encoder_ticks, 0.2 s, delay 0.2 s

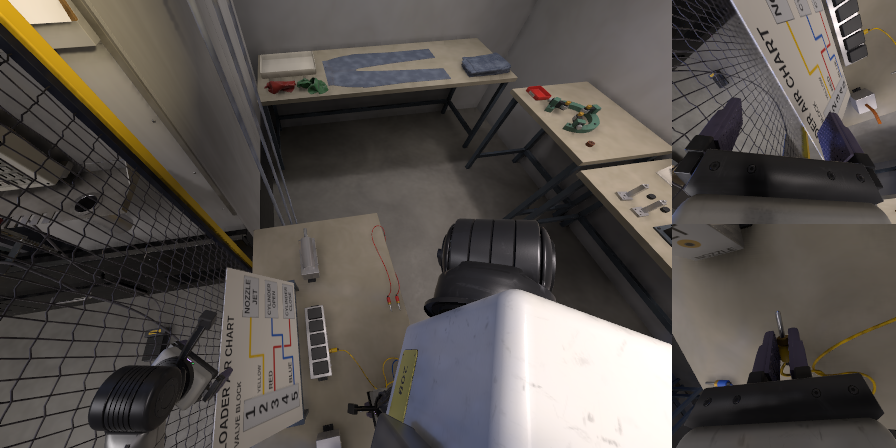R joints -30 5 -53 81 -27 -42 31, 11 45 65, 18 26 -95, 56 -82 -12, 14. L joints 42 24 -52 118 50 -108 150, 434 68 467, 11 -15 -98, -98 14 -13, 94. Torso joints 712. Base. Camera 186 -61 1024, 19 -46 -87, -92 -39 0
1702,2106,1450,2969,1737,1573,2402,14,2520,2317,1457,3391,2622,820,3755,94,712,0,0,2048

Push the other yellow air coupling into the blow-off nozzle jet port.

1686,1985,1456,2840,1623,1607,2472,0,2520,2317,1457,3391,2622,820,3755,94,712,0,0,2048
